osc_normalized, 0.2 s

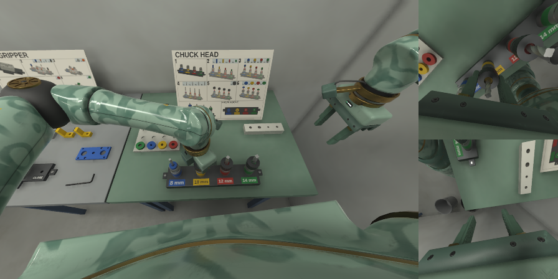R 321 -378 216, 0 0 -100, 100 -1 0, 58. L 310 -1 105, 0 0 -100, -87 -50 0, 40. Base. Camera 121 -9 543, 54 -7 -84, -12 -99 0

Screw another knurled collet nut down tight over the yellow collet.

[0.000, 0.000, 0.000, 0.000, 0.000, 0.000, -0.05, 0.000, 0.000, 0.000, 0.000, 0.000, -0.605, 0.43, 0.000, 0.000, 0.000]
